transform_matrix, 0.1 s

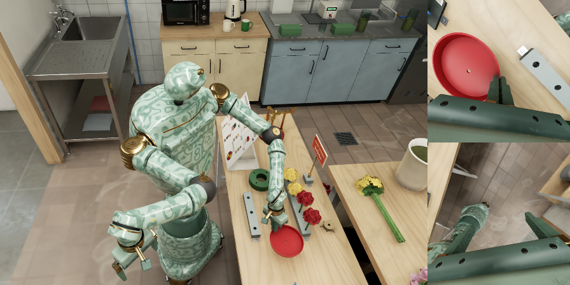R 332 -485 1241, 0 0 -100, 0 -100 0, 110. L 532 79 902, 18 -5 -98, -95 25 -19, 4. Base. Camera 736 -646 2118, -45 56 -70, 77 64 2
right matrix: 1.000 -0.001 -0.003 0.332 -0.001 -1.000 0.000 -0.485 -0.003 0.000 -1.000 1.241; gripper: 0.110
left matrix: -0.259 -0.949 0.181 0.532 -0.966 0.254 -0.046 0.079 -0.002 -0.187 -0.982 0.902; gripper: 0.004
base: 0.000 0.000 0.000

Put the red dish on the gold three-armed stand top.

right matrix: 1.000 0.000 -0.003 0.332 0.000 -1.000 -0.001 -0.485 -0.003 0.001 -1.000 1.241
left matrix: -0.113 -0.976 0.186 0.519 -0.994 0.112 -0.017 0.087 -0.004 -0.186 -0.982 0.953; gripper: 0.000
